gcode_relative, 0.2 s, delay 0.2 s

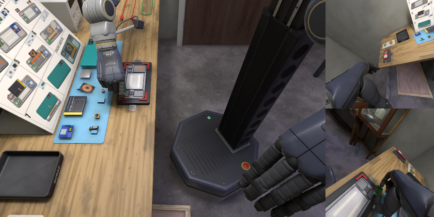R 451 -84 894, 0 -1 -100, 24 97 0, 14, tips 18 26 107, 17 66 109, 6 44 63, -10 43 56, -22 42 51. L 334 358 1117, 0 0 -100, -100 0 0, 96, tips 15 12 123, 21 -106 124, 4 -106 125, -13 -107 122, -28 -104 102. Base. Camera 536 389 1420, -26 -53 -81, -89 45 -1

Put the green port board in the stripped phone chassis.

T1 G91 G1 X-10.5 Y3.6 Z-1.6 A0.0 B0.0 C15.8 S0.0
